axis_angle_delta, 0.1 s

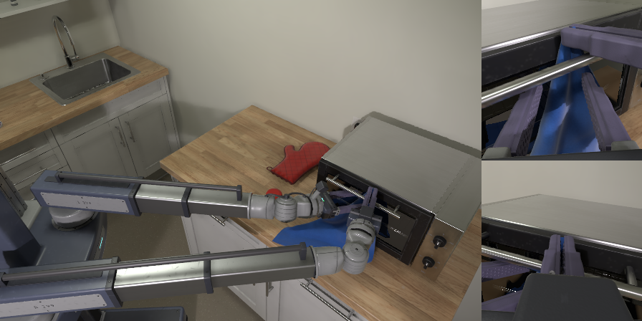R 984 95 1166, 46 89 1, 89 -46 1, 3. L 955 109 1121, 95 25 -18, 25 -97 0, 46. Camera 625 -594 1905, -2 76 -65, 100 -2 -5

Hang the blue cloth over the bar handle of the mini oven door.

right position: -0.1 -0.1 0.8; rotation: 0.98 -0.22 0.00 2.1; gripper: 0.0
left position: -3.1 -0.6 0.0; rotation: 0.03 0.17 0.98 0.2
